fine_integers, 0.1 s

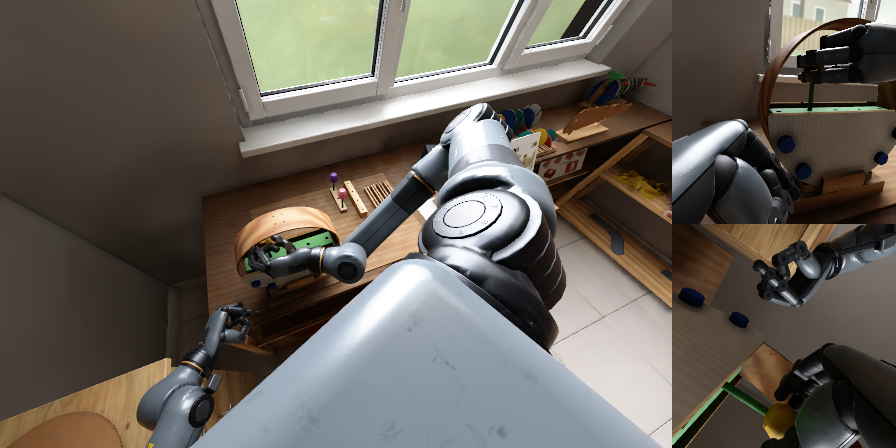R 428 -94 238, 99 5 -12, -5 100 -1, 40, tips 16 19 124, 26 75 125, 6 75 125, -13 40 66. L 351 29 116, -7 -71 -70, -91 33 -25, 0, tips 24 -44 81, 24 -47 124, 6 -44 75, -13 -40 67. Base. Head -41 55. Camera 104 -47 737, 43 -37 -82, -65 -76 0
42822,-9383,23776,-460,16892,292,3951,1643,1895,12396,2606,7468,12490,560,7525,12471,-1309,4008,6646,35124,2863,11577,13465,-21365,8456,0,2364,-4388,8060,2350,-4739,12391,560,-4360,7518,-1308,-4002,6703,0,0,0,-7130,9684

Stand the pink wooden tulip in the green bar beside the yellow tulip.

40977,-9235,23866,-455,16886,294,3975,1651,1868,12397,2578,7478,12487,560,7533,12467,-1319,4035,6628,35119,2872,11590,13466,-21365,8457,0,2449,-4381,8030,2329,-4585,12391,560,-4329,7555,-1295,-4004,6692,0,0,-2,-7110,9684
